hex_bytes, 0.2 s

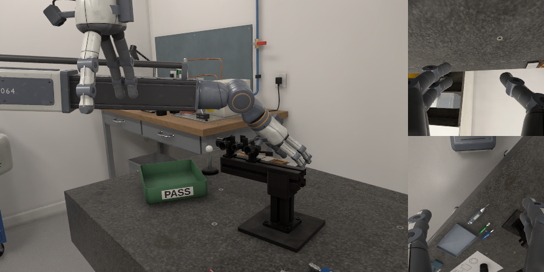R -144 53 501, 0 100 0, 12 0 99, 126, tips 0 -75 146, 12 74 147, -12 74 147. L 226 281 860, 61 74 29, -42 0 91, 69, tips 0 44 146, 12 -43 147, -12 -43 147. Camera 404, -1 24 97, 100 4 0

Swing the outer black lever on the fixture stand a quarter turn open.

8008018008008008000008008008008008008008008008007E183981F8038077FD713800800800800800800800800800
